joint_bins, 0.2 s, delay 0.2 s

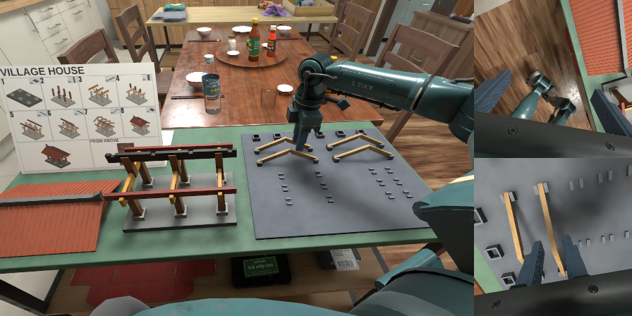R joints 80 66 -83 87 -94 87 -46, 478 -412 90, 0 1 -100, -93 38 1, 26. L joints 129 63 -111 107 -70 99 -103, 410 312 278, 1 1 -100, 58 -82 0, 110. Torso joints 314. Base. Head -26 43. Camera 104 -36 497, 66 -32 -68, -44 -90 0

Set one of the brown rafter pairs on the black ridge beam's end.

128 128 128 128 128 128 127 61 128 128 128 128 128 128 128 255 128 128 128 128 128 128
